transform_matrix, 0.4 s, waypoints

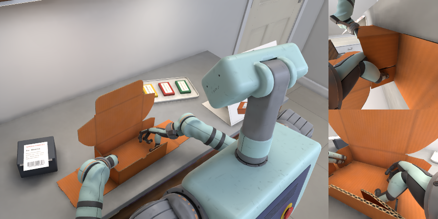R 465 -75 823, -2 67 -74, 100 3 0, 32, tips 13 9 91, 13 70 92, 6 37 63. L 488 98 832, 72 -2 -69, 2 100 0, 0, tips 9 -32 103, 17 -41 105, 2 -42 105. Base. Camera -118 450 1669, 54 -56 -63, -66 -75 10
right matrix: -0.022 1.000 -0.019 0.465 0.742 0.029 0.670 -0.075 0.670 0.001 -0.742 0.823; gripper: 0.032; thumb: 0.013 0.009 0.091; index: 0.013 0.070 0.092; middle: 0.006 0.037 0.063
left matrix: -0.691 0.018 0.723 0.488 0.009 1.000 -0.016 0.098 -0.723 -0.004 -0.691 0.832; gripper: 0.000; thumb: 0.009 -0.032 0.103; index: 0.017 -0.041 0.105; middle: 0.002 -0.042 0.105
base: 0.000 0.000 0.000

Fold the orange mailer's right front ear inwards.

right matrix: -0.021 1.000 -0.020 0.487 0.742 0.029 0.670 -0.120 0.670 -0.001 -0.742 0.816; thumb: 0.013 0.008 0.091; index: 0.012 0.070 0.092; middle: 0.006 0.037 0.062
left matrix: -0.696 0.019 0.718 0.489 0.013 1.000 -0.014 0.099 -0.718 0.000 -0.696 0.822; gripper: 0.001; thumb: 0.018 -0.065 0.085; index: 0.015 -0.020 0.093; middle: 0.005 -0.030 0.098
